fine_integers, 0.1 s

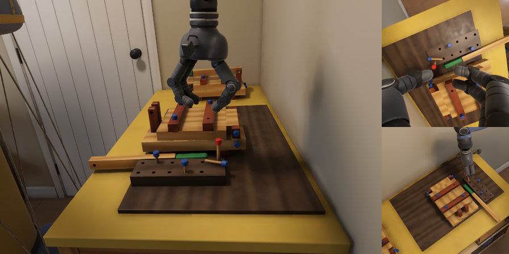R 714 -412 194, -8 1 -100, -76 64 7, 41, tips 0 -38 164, 15 26 160, -15 26 160. Base. Camera 605 -980 394, 12 91 -40, 98 -17 -8
71362,-41195,19368,13017,-27860,-695,4137,0,-3806,16382,1517,2604,16025,-1517,2557,15987,0,0,0

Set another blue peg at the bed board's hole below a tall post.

71871,-41691,19393,9958,-29266,-622,3069,0,-2906,15882,1517,2331,16046,-1517,2349,16009,-4,-4,-4
